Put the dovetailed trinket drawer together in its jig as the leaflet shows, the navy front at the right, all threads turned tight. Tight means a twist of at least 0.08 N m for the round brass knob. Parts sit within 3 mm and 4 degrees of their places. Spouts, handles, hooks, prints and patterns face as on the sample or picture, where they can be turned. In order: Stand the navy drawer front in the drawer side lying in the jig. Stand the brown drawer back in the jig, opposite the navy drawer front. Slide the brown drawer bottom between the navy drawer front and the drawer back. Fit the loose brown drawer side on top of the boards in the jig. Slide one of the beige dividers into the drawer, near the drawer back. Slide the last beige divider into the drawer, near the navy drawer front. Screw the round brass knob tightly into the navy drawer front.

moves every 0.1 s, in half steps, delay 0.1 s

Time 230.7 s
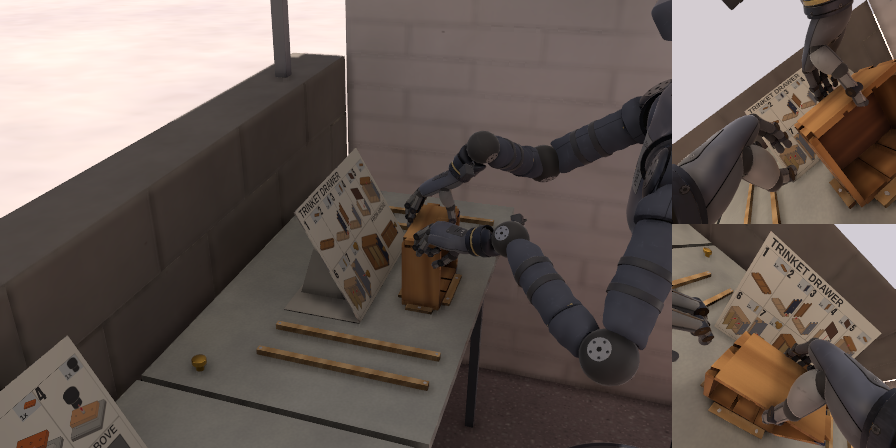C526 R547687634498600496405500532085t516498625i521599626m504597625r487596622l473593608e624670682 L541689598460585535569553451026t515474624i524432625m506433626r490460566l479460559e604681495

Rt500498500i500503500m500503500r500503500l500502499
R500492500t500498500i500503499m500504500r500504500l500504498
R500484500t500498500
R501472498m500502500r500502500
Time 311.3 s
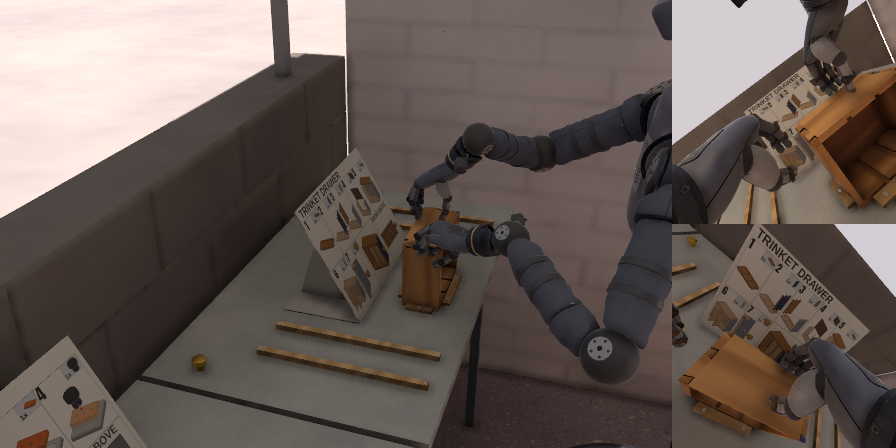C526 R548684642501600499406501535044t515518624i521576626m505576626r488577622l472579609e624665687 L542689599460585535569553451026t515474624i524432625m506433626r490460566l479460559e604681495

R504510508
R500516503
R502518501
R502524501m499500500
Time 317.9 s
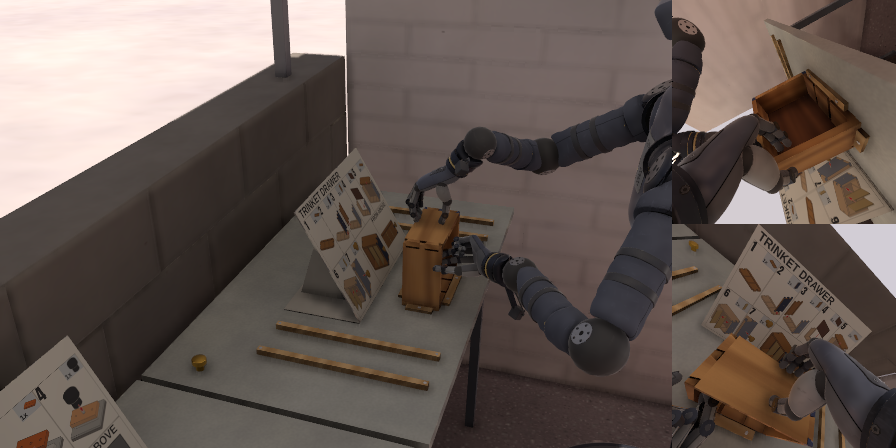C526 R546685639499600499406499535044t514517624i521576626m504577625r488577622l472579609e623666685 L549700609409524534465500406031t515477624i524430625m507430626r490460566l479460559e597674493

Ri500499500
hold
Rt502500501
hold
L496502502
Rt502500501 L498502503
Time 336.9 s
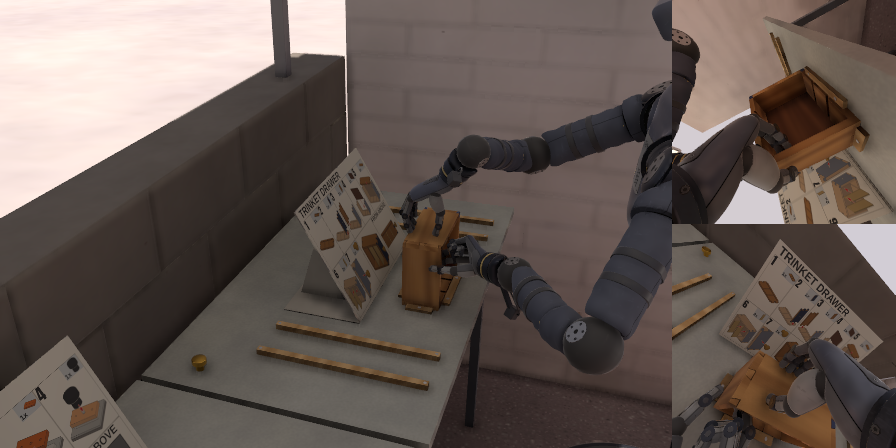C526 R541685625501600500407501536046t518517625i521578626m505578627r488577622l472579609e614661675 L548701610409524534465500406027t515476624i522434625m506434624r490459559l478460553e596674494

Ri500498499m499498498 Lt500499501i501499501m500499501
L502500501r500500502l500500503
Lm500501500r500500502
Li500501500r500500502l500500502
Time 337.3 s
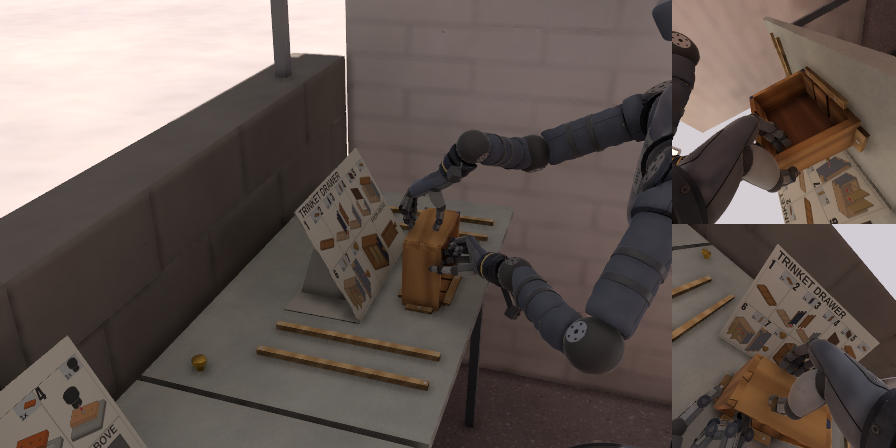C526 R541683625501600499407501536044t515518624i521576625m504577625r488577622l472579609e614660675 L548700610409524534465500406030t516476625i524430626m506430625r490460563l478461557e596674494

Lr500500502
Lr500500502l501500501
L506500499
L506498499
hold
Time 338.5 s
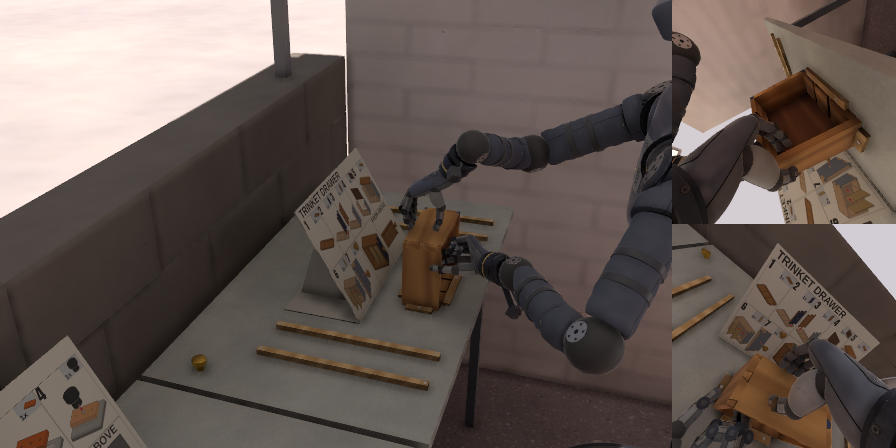C526 R541683625501600499407501536045t515516625i521579626m504574625r488576622l472579609e614660675 L549700610409524534465500406030t516476625i524431626m506431625r490460566l479461559e596674493

Rt500475499i495524499m502469459r502466467l506464481
Rt500477498i495521497m502478459r502470453l506464463
Rm501492471r502487461l506478457
Rm501498490r501497477l502496472
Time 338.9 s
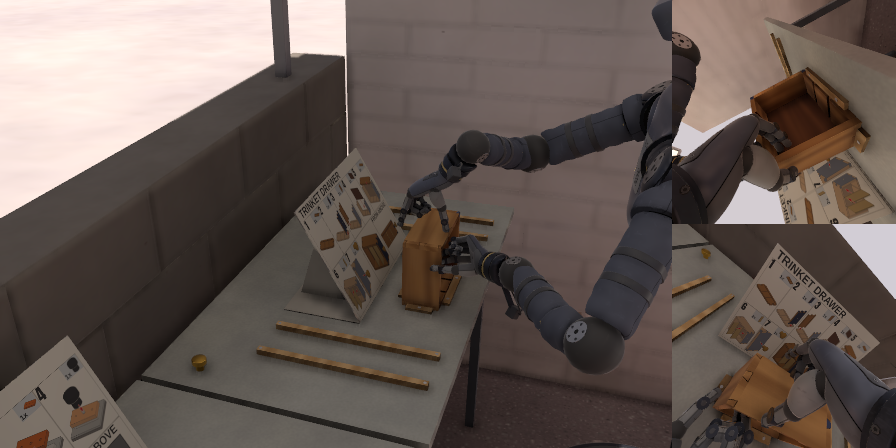C526 R541683625501600499407501536068t515491624i516604624m506544583r490540581l479541582e614660675 L549700610409524534465500406030t516476625i524431626m506431625r490460566l479461559e596674493

Rm500500495l500499488
Rm500500497r500500498
Rr500500498l500500498
Rl500500498
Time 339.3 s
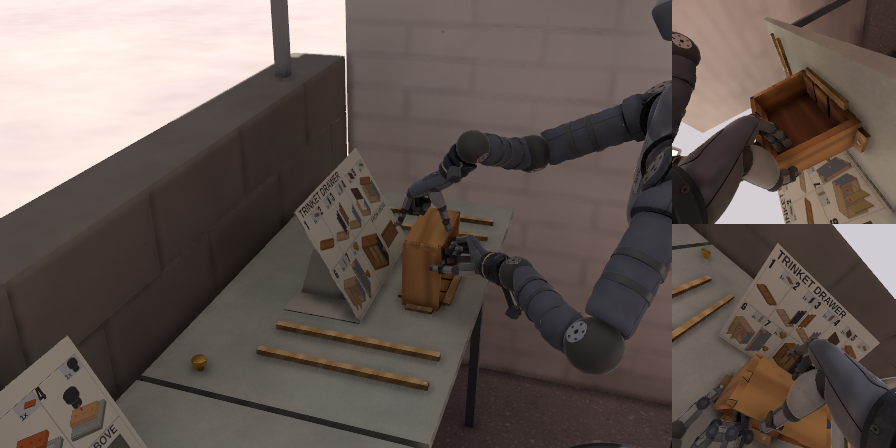C526 R541683625501600499407501536071t515488623i515605624m506543575r490540567l479538562e614660675 L549700610409525534465500406030t516476625i524431626m506431625r490460566l479461559e596674493

hold
Rl500500498
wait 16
R510482523494502498500e506490525 L507498498
R521468548488504499500e515476556 L515496494
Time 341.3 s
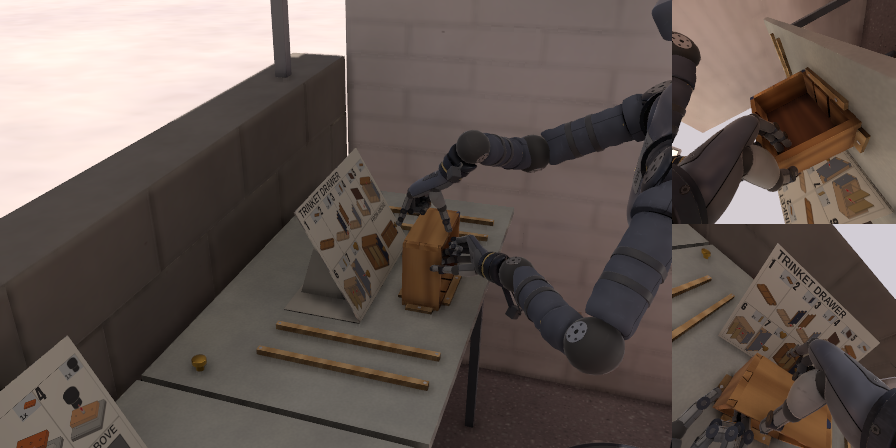C526 R541683626502600499407502536071t515488623i515605624m506543574r490540566l479539560e614660675 L549700610409525534465500406030t516476625i524431626m506431625r490460566l479461559e596674493

R529480574482506497500e538490576 L518496496
R536502592478506496500e561514578 L520494497
R537514600477508498500e575524576 L516496495
R536514599477508498500e581520573 L515496494
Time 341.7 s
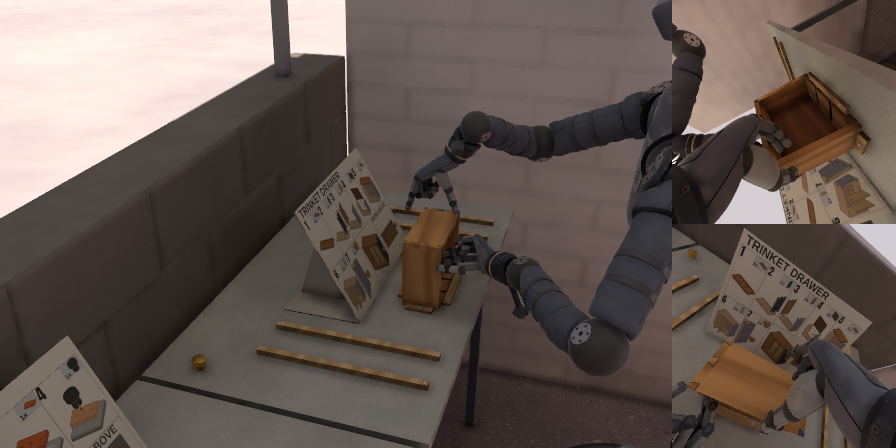C526 R548680643503599484409509539071t515488623i515605624m506543574r490540566l479539560e622659690 L553699609409524534465500406030t516476625i524431626m506431625r490460566l479461559e597674492

R535514596477508498500e582514567 L515496494
R537514598477508498500e583518552 L518496493
R537514598477508498500e583518542 L519494494
R537514598477508498500 L518494493
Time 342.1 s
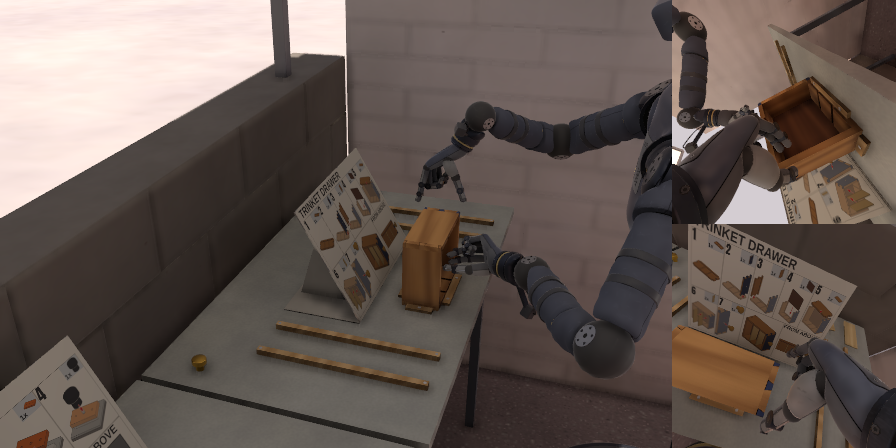C526 R556683664503594467411518543071t515488623i515605624m506543574r490540566l479539560e641663704 L556698607409525534465500406030t516476625i524431626m506431625r490460566l479461559e599673490

R537516598478508499500 L520492493
R537516598481508498500 L522490491
R538516596487506500500 L526486489
R537516595492506504500 L527484490
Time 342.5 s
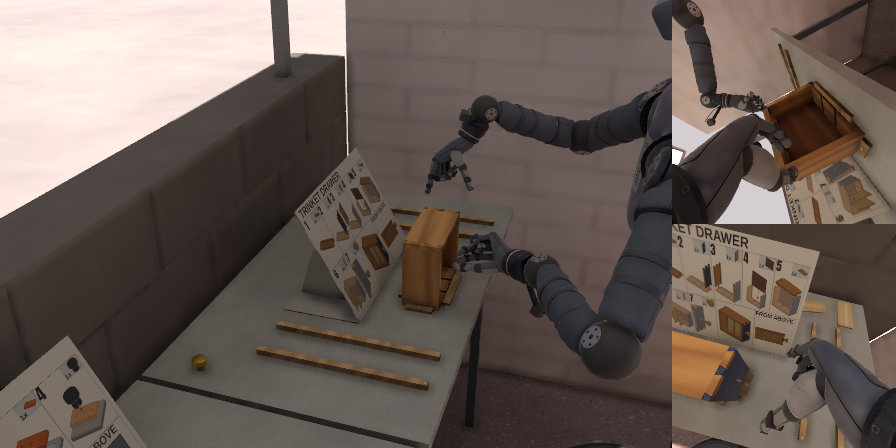C526 R566687688501587452414525544071t515488623i515605624m506543574r490540566l479539560e662663714 L561696605409525534465500406030t516476625i524431626m506431625r490460566l479461559e601672487

R537518595496506505500 L527482490
R538518593502506507500 L528482489
R539520592507504510500 L528482489
R537520590512504511500 L526484489
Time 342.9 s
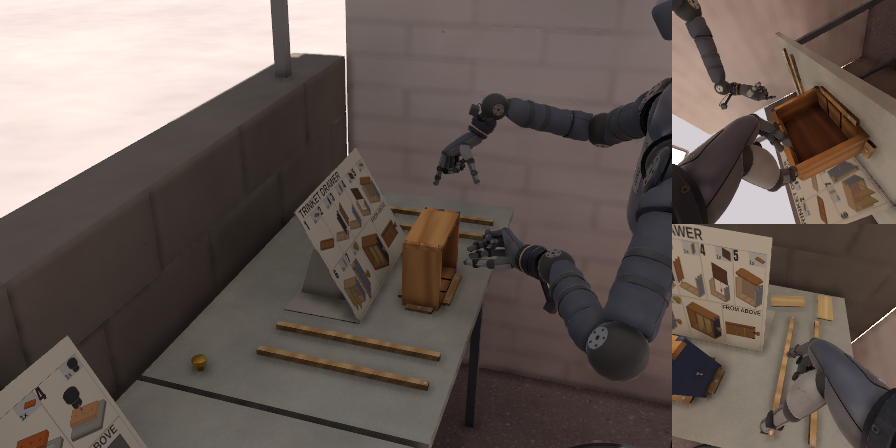C526 R573690706495587451415521548071t515488623i515605624m506543574r490540566l479539560e673661717 L567692603409525534465500406030t516476625i524431626m506431625r490460566l479461559e602671485

R537520590514504511500 L518488493
R537522590513504512500 L510494497
R537522590513504512500 L504498498
R537522590516504512500
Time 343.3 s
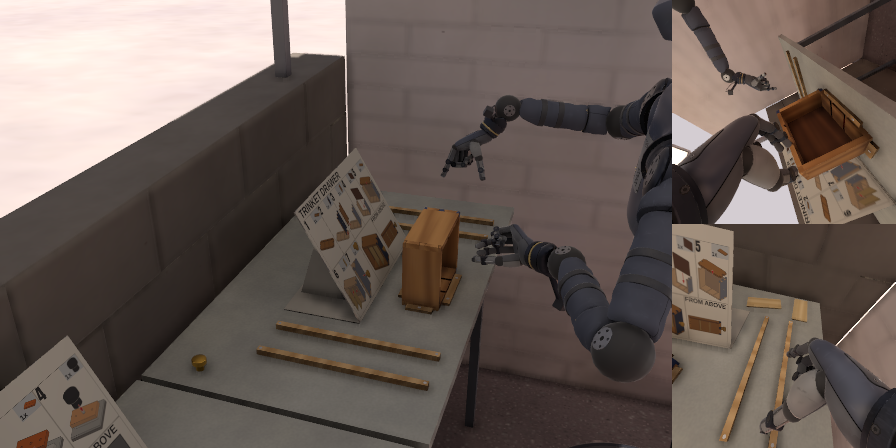C526 R581695727485591460415509552071t515488623i515605624m506543574r490540566l479539560e687657720 L570690602409525534465500406030t516476625i524431626m506431625r490460566l479461559e603670483

R539522589516504512500
R537520585514504511500
R526514562510504507500e520486503
R513508532506502505500
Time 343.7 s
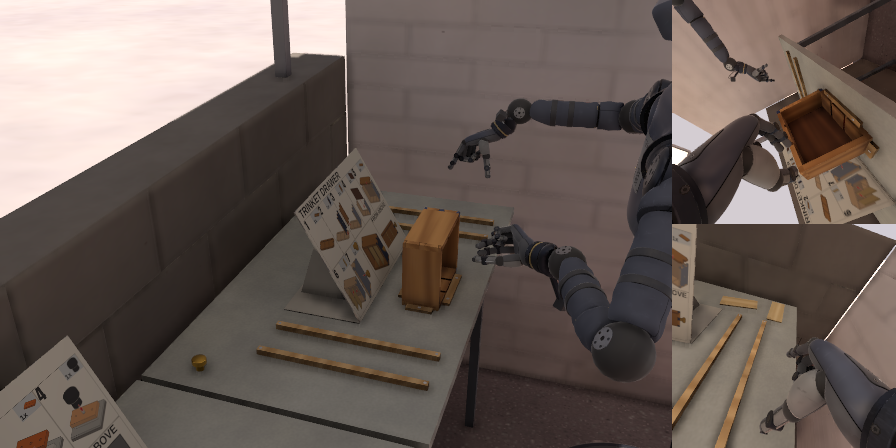C526 R589699746477593471416496554071t515488623i515605624m506543574r490540566l479539560e695653720 L571690602409524534465500406030t516476625i524431626m506431625r490460566l479461559e604670483

R506504512 L500500500
hold
hold
hold
hold
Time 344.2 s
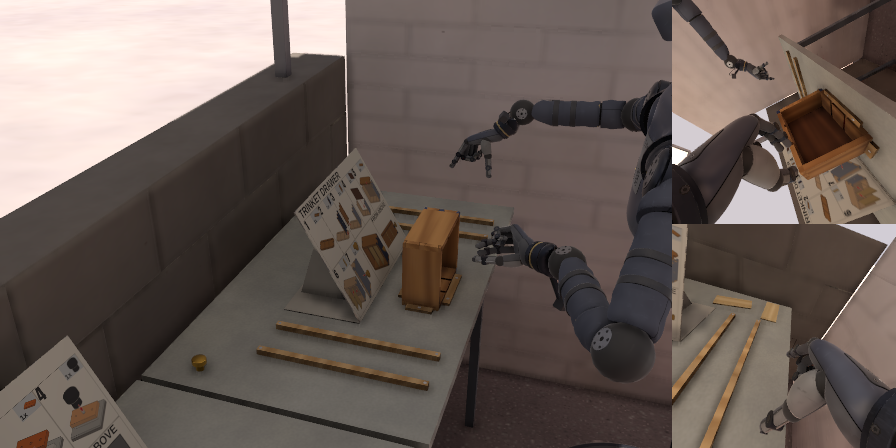C526 R590700749475593473416493555071t515488623i515605624m506543574r490540566l479539560e697652720 L571690602409524534465500406030t516476625i524431626m506431625r490460566l479461559e604670483

R498500499
R498498496
hold
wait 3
B504500504
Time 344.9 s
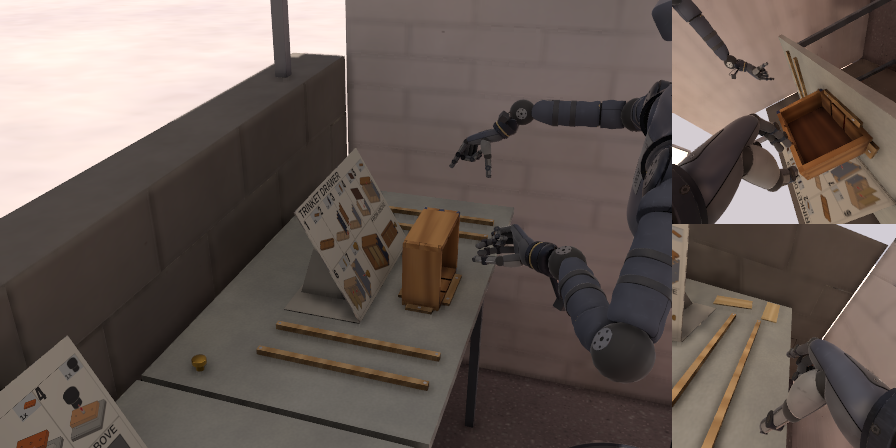C526 R590700748475593473416493555071t515488623i515605624m506543574r490540566l479539560e697652720 L571690602409524534465500406030t516476625i524431626m506431625r490460566l479461559e604670483

B515500514
B528501527
R489506502 B541501538
R486506499 B551502546
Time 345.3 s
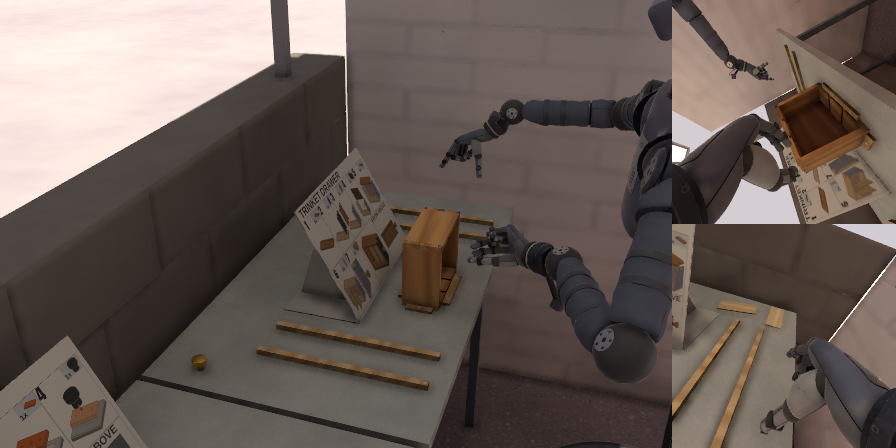C526 R578699746476593472414493551071t515488623i515605624m506543574r490540566l479539560e685652723 L565689599408524530469500405030t516476625i524431626m506431625r490460566l479461559e602670482

L491502498 B557503552
B558503554
B557503551
B552502547
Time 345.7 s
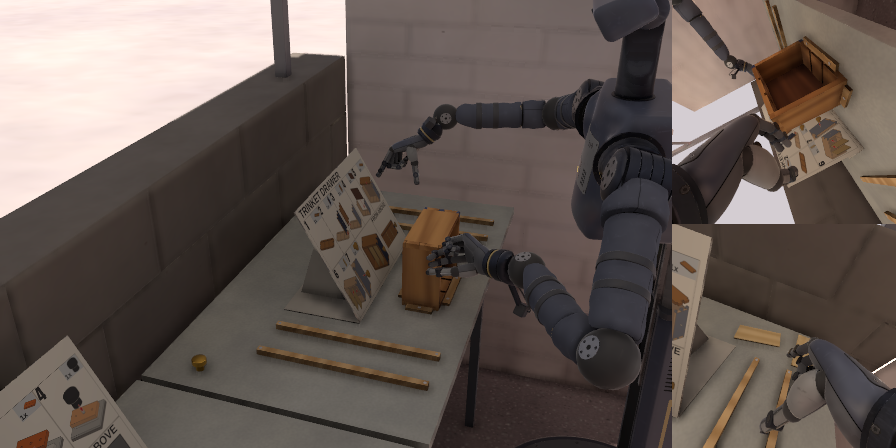C526 R529700736481593469407494537071t515488623i515605624m506543574r490540566l479539560e640652729 L540690588404525515484500401030t516476625i524431626m506431625r490460566l479461559e596670478

L503500500 B543502540
B532501530
R507496500 B518501517
R510494503 L509496502
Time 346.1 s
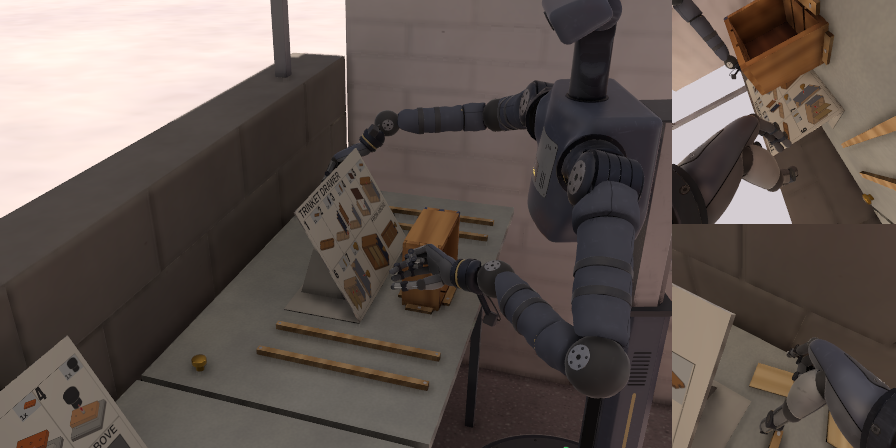C526 R492701721486593467403494525071t515488623i515605624m506543574r490540566l479539560e603652729 L521691576403525503497500400030t516476625i524431626m506431625r490460566l479461559e591670475

hold
hold
hold
hold
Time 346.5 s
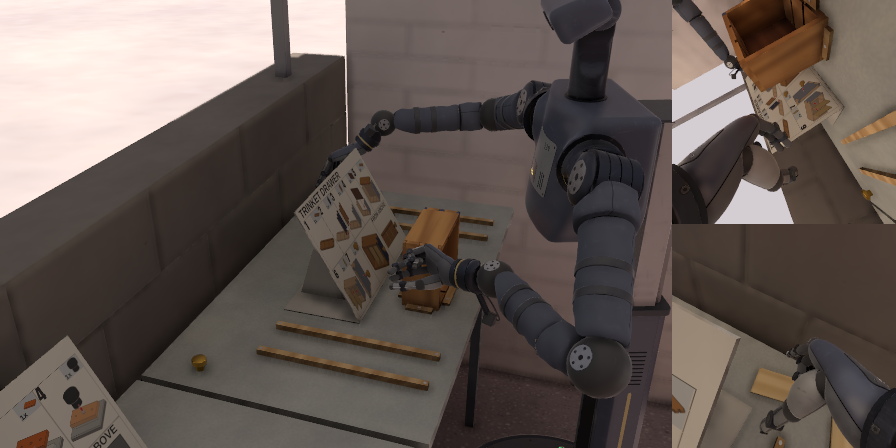C526 R492700721485593466403493524071t515488623i515605624m506543574r490540566l479539560e601652729 L522690576403524503497500400030t516476625i524431626m506431625r490460566l479461559e591670475

hold
hold
hold
R502500501
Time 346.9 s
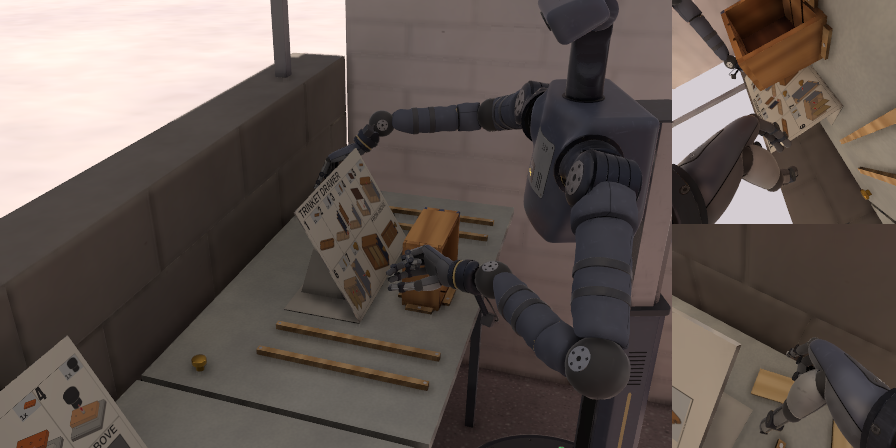C526 R490700720485593466403493524071t515488623i515605624m506543574r490540566l479539560e601652729 L521690575403525502498500400030t516476625i524431626m506431625r490460566l479461559e591670474

hold
R498500499
hold
hold
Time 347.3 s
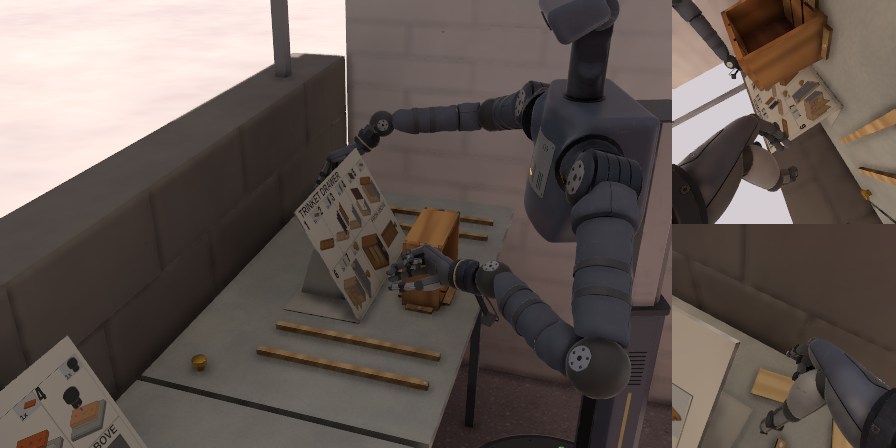C526 R490700720485593466403493524071t515488623i515605624m506543574r490540566l479539560e601652729 L521690575403525502498500400030t516476625i524431626m506431625r490460566l479461559e591670474

hold
hold
hold
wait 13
R499504504t500502501i500499501
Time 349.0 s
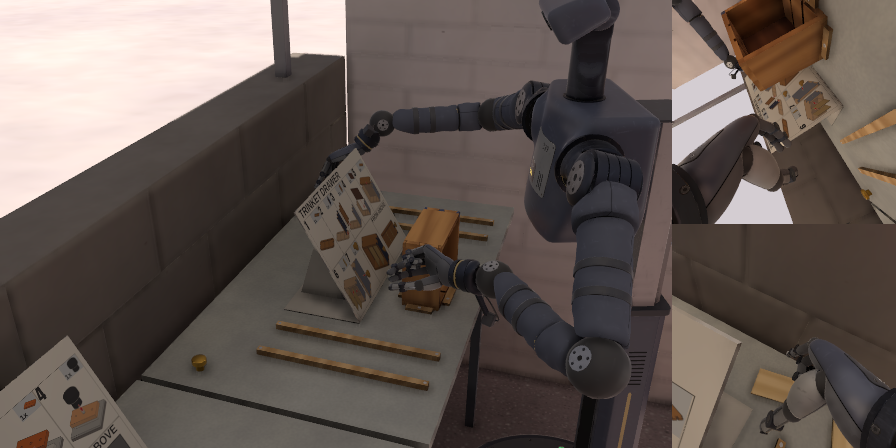C526 R491700720485593466403493524071t515488623i515605624m506543574r490540566l479539560e601652729 L521690575403524502498500400030t516476625i524431626m506431625r490460566l479461559e591670474

R499532524500492500500t500514501i500491501
R498562543500488500500t500516500i500489501
R491580538502492491500i500486497
R479582524506496482500t500508494i500487490
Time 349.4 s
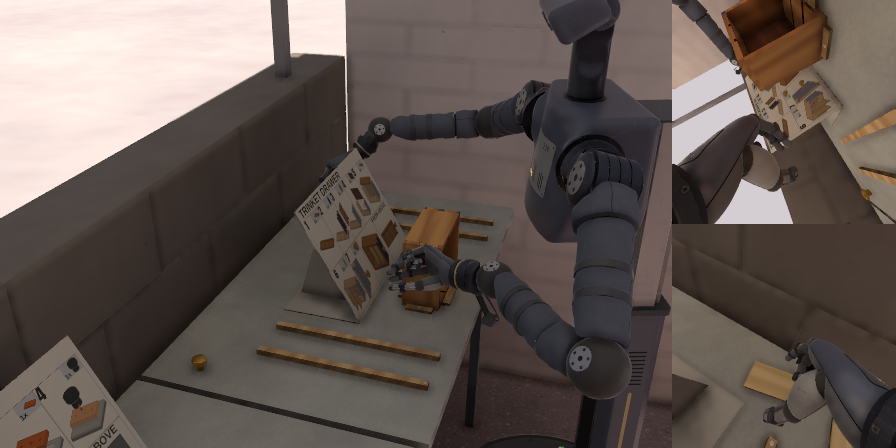C526 R490709727488593466402494519052t515502624i515595625m506543574r490540566l479539560e599656727 L521690575403524502498500400030t516476625i524431626m506431625r490460566l479461559e591670474

R462560514516496485500t500505493i500492493
R453534510525494494500t500504494i500497494
R464514508523494500500t500503495i500500499
R481504506514496501500t500503499i500497499m500500499r500500499l500500499
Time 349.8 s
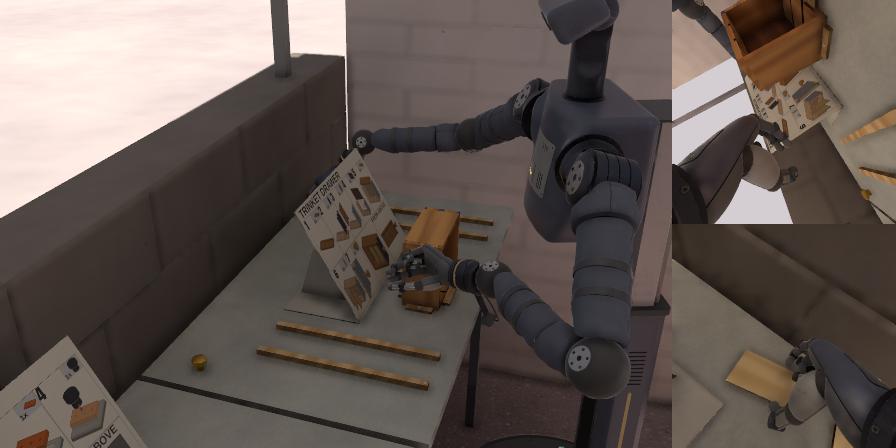C526 R482721730498597477401501514040t515509617i515584616m506543574r490540566l479539560e585663720 L521690575403525502498500400030t516476625i524431626m506431625r490460566l479461559e591670474

R492500504t499501498i500500499m500501500r500500501l500501500
Rt500500499
Rm500500501r500500501
hold
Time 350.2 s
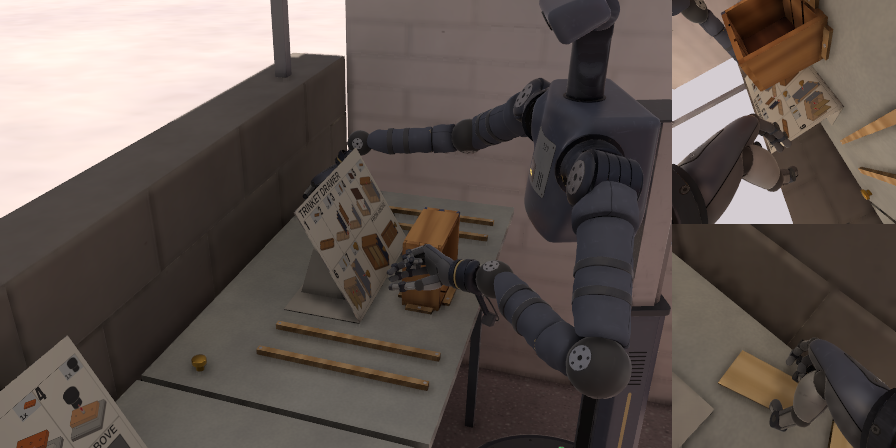C526 R481721731498598481401500513038t515510615i515583615m506544574r490540566l479540560e582663718 L521690575403524502498500400030t516476625i524431626m506431625r490460566l479461559e591670474

R500500500l500499500
R503514500500502500500
R501526498500504500500
R501528498
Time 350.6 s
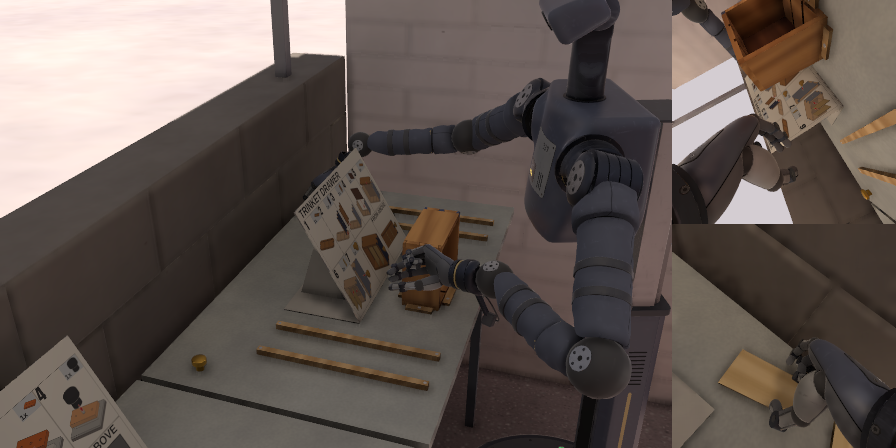C526 R481723731498598481401500514039t515510615i515584615m506543575r490540566l478539560e582664718 L521690575403524502498500400030t516476625i524431626m506431625r490460566l479461559e591670474

R500524500
R500520500
R501516498
R500512500
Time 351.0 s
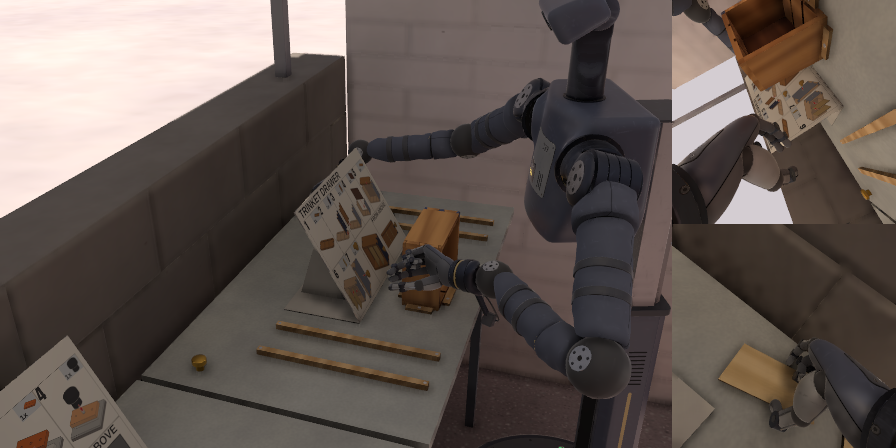C526 R481729731498598481401500515039t515510615i515584615m506543575r490540566l478539560e581666716 L521690575403525502498500400030t516476625i524431626m506431625r490460566l479461559e591670474

R500508500
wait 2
Rt500505500i500494500m500500499r500500499l501500499
Rt500506499m500500497r500500497l501501498
hold
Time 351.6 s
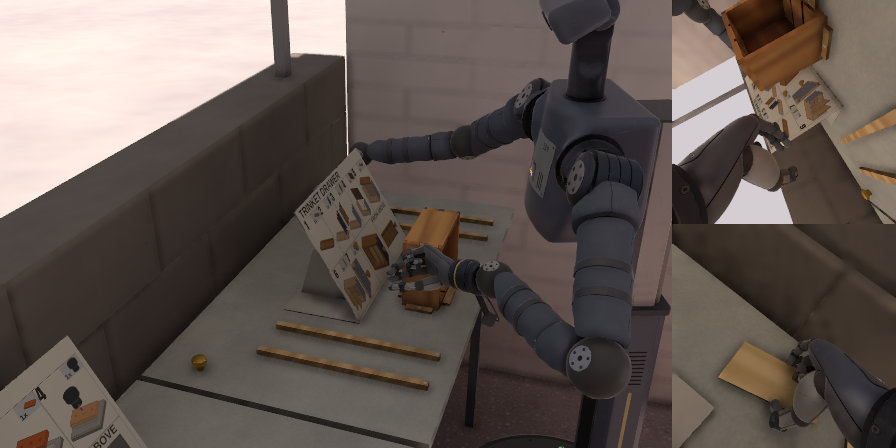C526 R481730731497598481401500515037t515511615i515582615m506543574r490540565l479539559e581666715 L521690575403524502498500400030t516476625i524431626m506431625r490460566l479461559e591670474

Rt500505500i501495499m500500497r500500497l500500498
Rm500500497r500501498l500500498
hold
hold
hold
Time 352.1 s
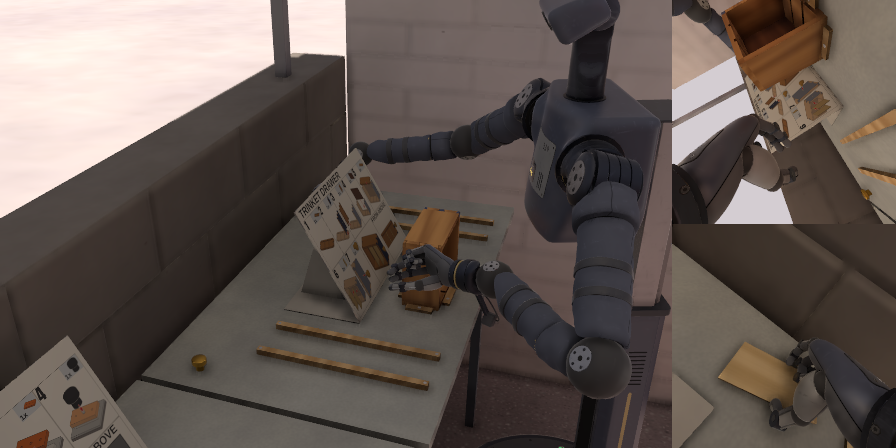C526 R481730731498598482401500515037t515511615i515583615m506543569r490541562l479540556e581666715 L521690575403524502498500400030t516476625i524431626m506431625r490460566l479461559e591670474

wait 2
R500500500
R500496500
R500492500
R500486500
R500480500t500506499i500493499m500500499r499500499l500501499
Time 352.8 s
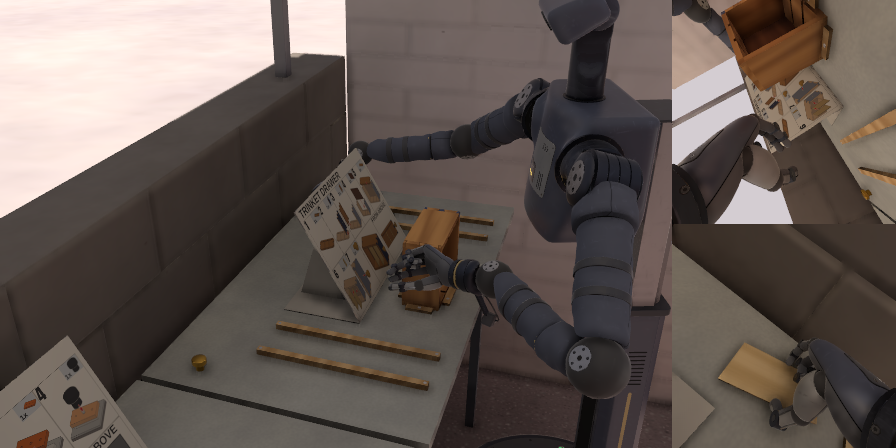C526 R481729731498598481401501515037t515511615i515582615m506543569r490541562l479540556e581666716 L521690575403525502498500400030t516476625i524431626m506431625r490460566l479461559e591670474

R502476501t500507499r499501498
R500470500t500508499i500492499m500500498l500501498
R500468500t500509499i501491499r500501498
R500478500t500510498i501490498m500501498
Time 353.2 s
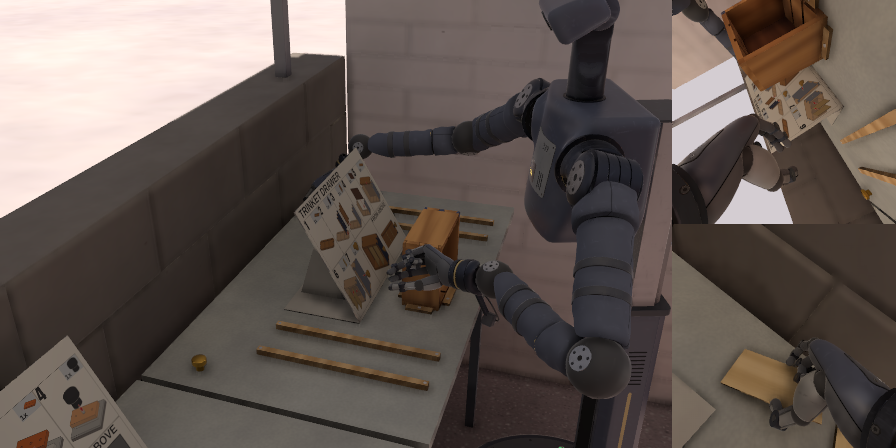C526 R481723731498598482401500515037t515511615i515582615m506544568r490542560l478541555e582664718 L521690575403524502498500400030t516476625i524431626m506431625r490460566l479461559e591670474

Rt501511498i502489498m500501498r500500498l500500499
hold
Rt501513498i502487497m500500498r500501498l500500498
R500494497497502500500 L500498503
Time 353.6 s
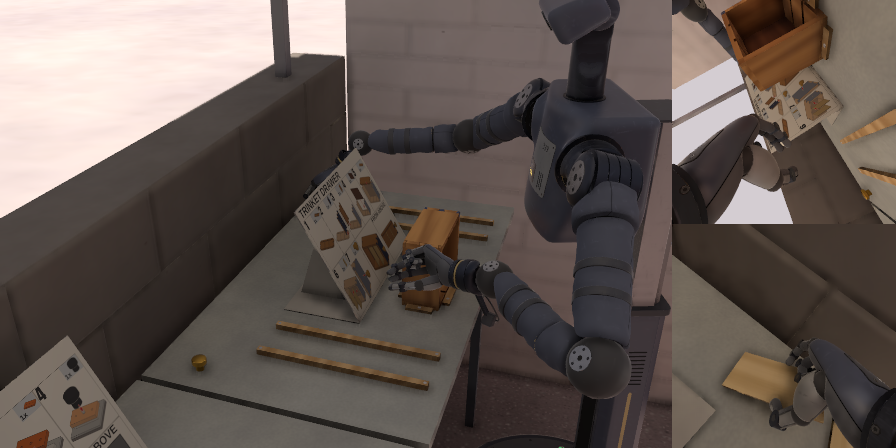C526 R481721731498598482401500515037t516511615i515582615m506545566r490542559l478541553e583663718 L521690575403524502498500400030t516476625i524431626m506431625r490460566l479461559e591670474

R497458480488502496500t500515498i501485497m500500498r500501498l501501498 L502490514507502498500
R496420465478502493500 L504480525512502494500
R497402458474504491500 L503476530515502494500
R498402456473504490500 L502476531514504495500
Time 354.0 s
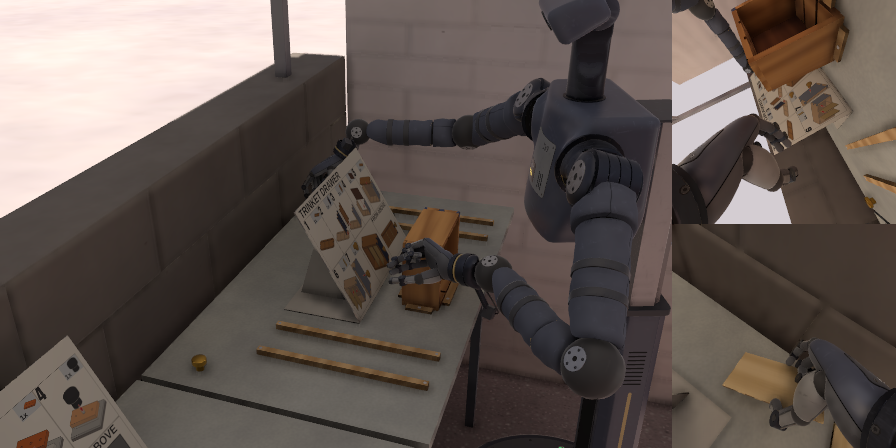C526 R480709725500596470402505517037t515511615i515582615m506544564r490543557l479542551e582661720 L521687579404527505497506400030t516476625i524431626m506431625r490460566l479461559e590672476

R497402458473504490500e486468509 L502474531514504495500
R497404458473504490500 L502476531515504494500
R497404458473504490500 L502476531515504494500
R498404456474504491500 L502474531514504495500
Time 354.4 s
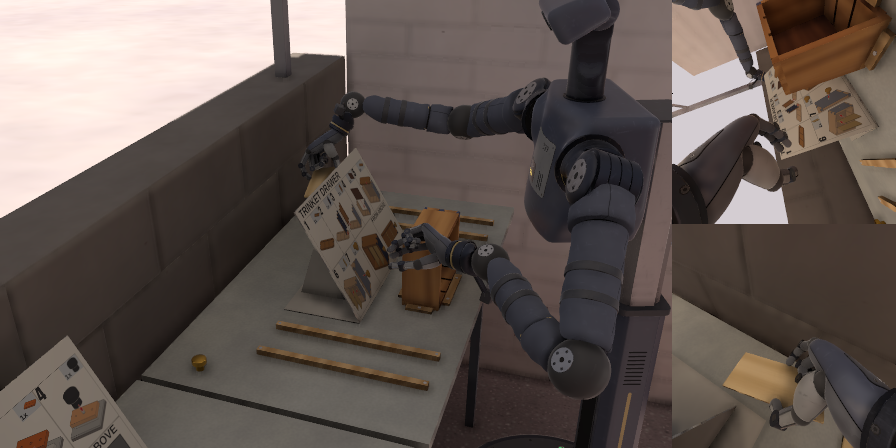C526 R480688715506587451403517518037t515511615i515582615m506544564r490543557l479542551e579654722 L522682587405530511494517402030t516476625i524431626m506431625r490460566l479461559e586675480

R500406453473504492500 L503476530514502495500
R507410448469504494500 L504476531515502494500
R518418443468504499500 L503476532515504494500
R530424437468504503500 L502476531514504495500
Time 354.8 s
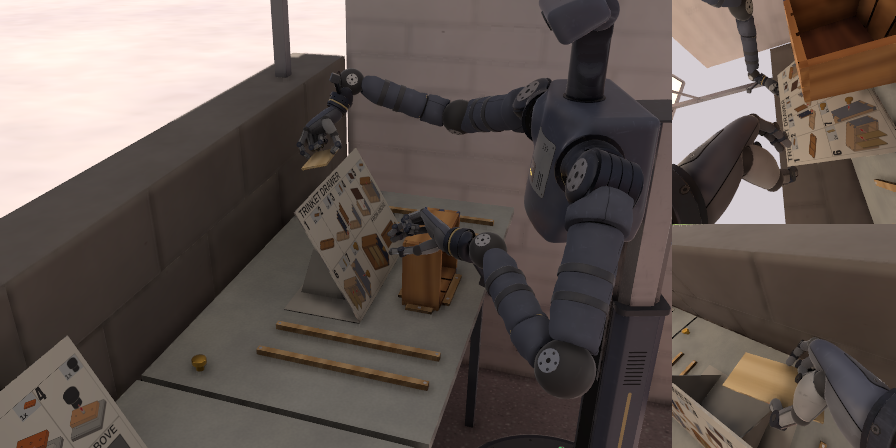C526 R481664701507572431405525516037t515511615i515582615m506544564r490543557l479542551e577651722 L522676595407534517493530405030t516476625i524431626m506431625r490460566l479461559e581680486

R543438432468506509500 L502476531514504495500
R551448428468506513500 L504476531515504494500
R559458424466506515500e582508524 L504476531515502494500
R563466422468506516500e588510519 L502476531514502495500
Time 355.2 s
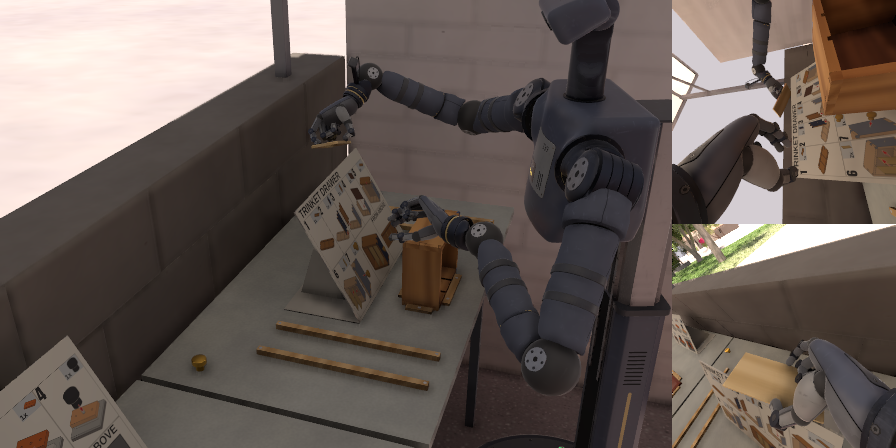C526 R492652684498554416403520515037t515511615i515582615m506544564r490543557l479542551e591653727 L523671602409536523492540409030t516476625i524431626m506431625r490460566l479461559e578684493

R562474417468508519500e579526504 L502476531512504494500
R556484412467508518500 L503476530512504494500
R542502407470510513500 L503476530515502494500
R526518402473510510500 L502476531515502494500
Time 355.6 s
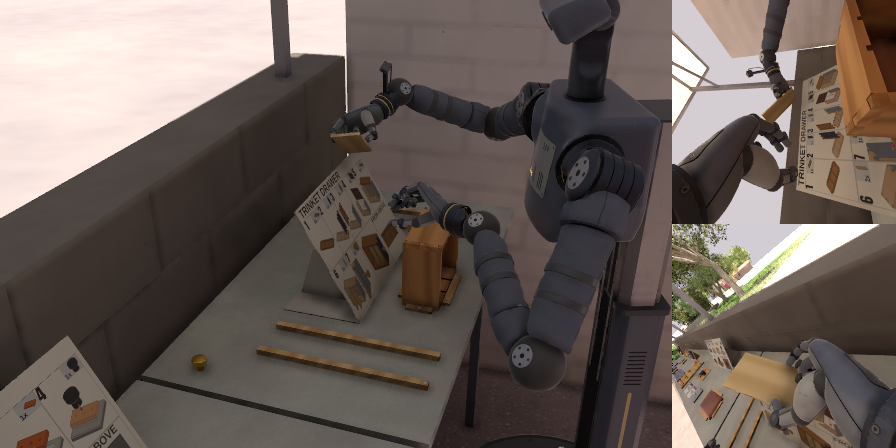C526 R503647667488535407402512518037t515511615i515582615m506544564r490543557l479542551e604658727 L524666608411537528492548413030t516476625i524431626m506431625r490460566l479461559e575686498

R509536402476510505500 L502478531514504495500
R495550404480512503500 L502478531514504495500
R487554408483510500500e483578442 L502476531515504494500
R485554414486510499500e479588424 L501478528514504495500
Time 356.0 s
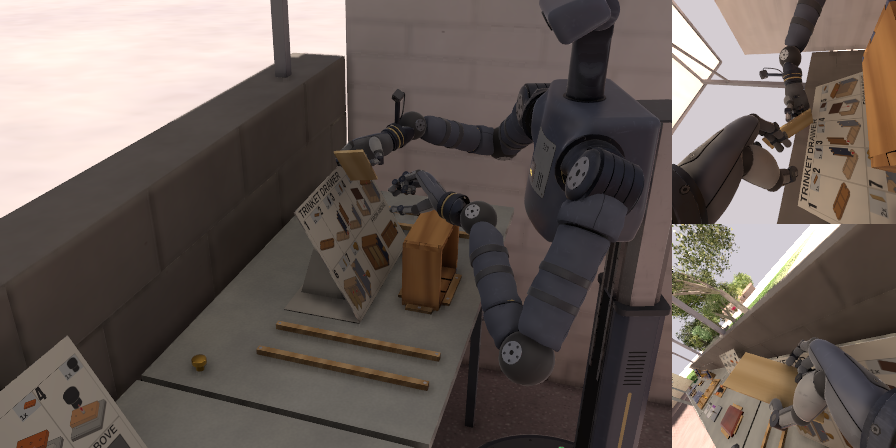C526 R504655645478518404404512524037t515511615i515582615m506544564r490543557l479542551e606670720 L524661616414538534493558419030t516476625i524431626m506431625r490460566l479461559e573689506

R487540438490508500500 L500484520510502497500
R494520465496504499500 L502490511507500498500
R500508487
hold
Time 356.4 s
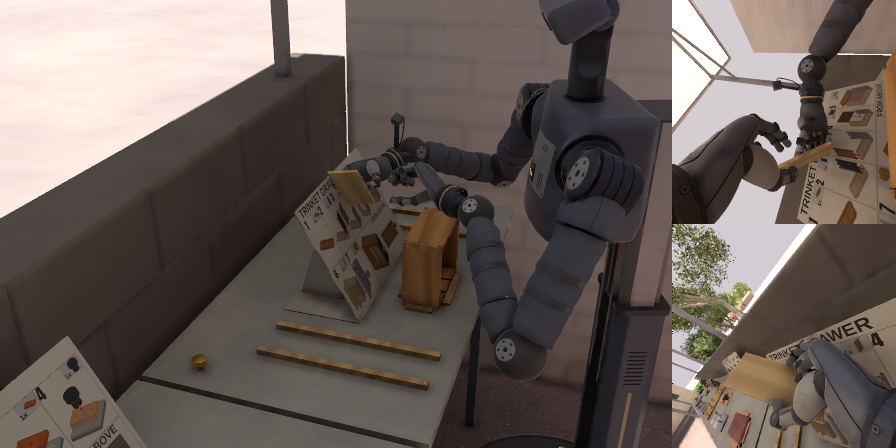C526 R501662633474512404405514527037t515511615i515582615m506544564r490543557l479542551e603684707 L524658620415537538493563423030t516476625i524431626m506431625r490460566l479461559e572691512

R500502500500500500500
hold
hold
hold
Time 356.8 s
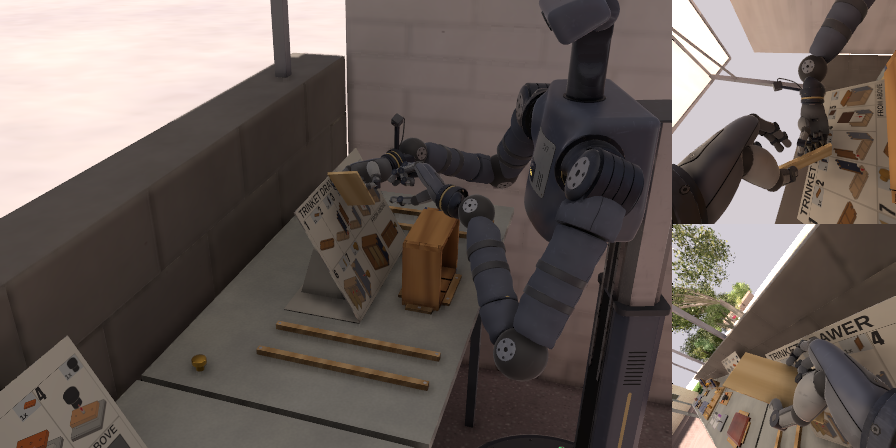C526 R501662633474512404405514527037t515511615i515582615m506544564r490543557l479542551e603684707 L524658620415537538493563423030t516476625i524431626m506431625r490460566l479461559e572692512

R500498503
hold
hold
hold
B497500497
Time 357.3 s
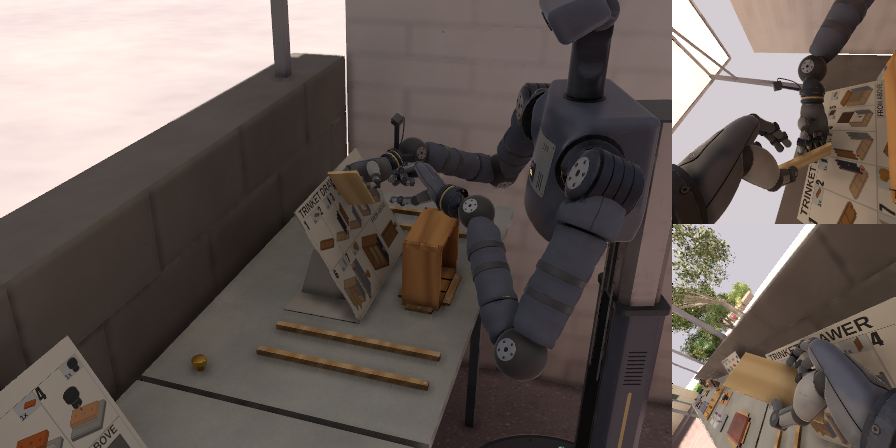C526 R501662634474512404405514527037t515511615i515582615m506544564r490543557l479542551e603684707 L524658620415537538493563423030t516476625i524431626m506431625r490460566l479461559e572692512

B487500487
B473501476
R512496504 B460501469
L515494504 B451501464
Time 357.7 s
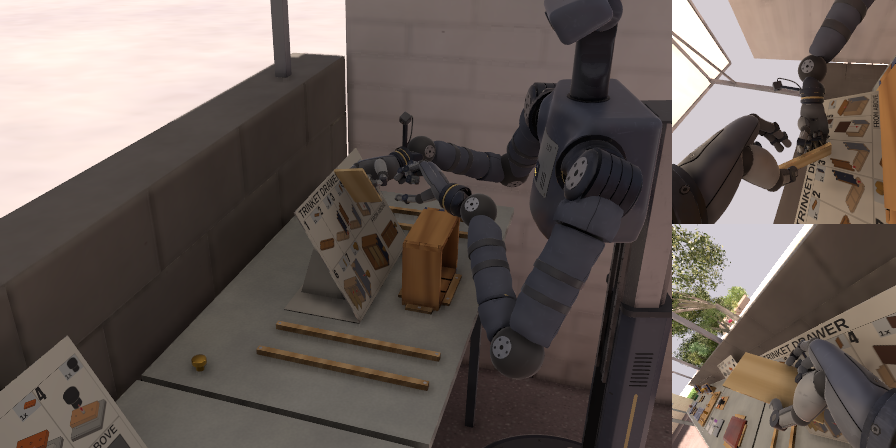C526 R508663641469512406407515533037t515511615i515582615m506544564r490543557l479542551e616684708 L530659625418538543489563423030t516476625i524431626m506431625r490460566l479461559e573692515

B444501456
R501498498 B442501450
L500500497500502500500 B443501449
B448501452
